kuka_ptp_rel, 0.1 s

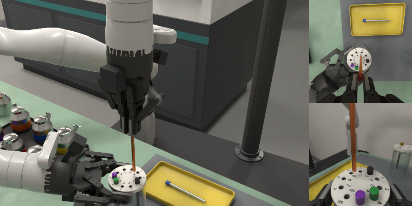R joints 141 -68 129 94 -21 78 126, 417 -142 947, -49 85 -17, 87 50 0, 74. L joints 71 40 45 48 -27 98 -33, 404 -131 1089, 3 -1 -100, 11 99 -1, 9. Camera 828 158 1431, -75 -42 -51, -49 87 0

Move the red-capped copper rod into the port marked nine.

R: GRIP(55.3)
L: PTP_REL {A1 -0.38, A2 0.37, A3 -0.12, A4 -0.81, A5 -0.19, A6 0.35, A7 -0.13}
L: GRIP(0.2)
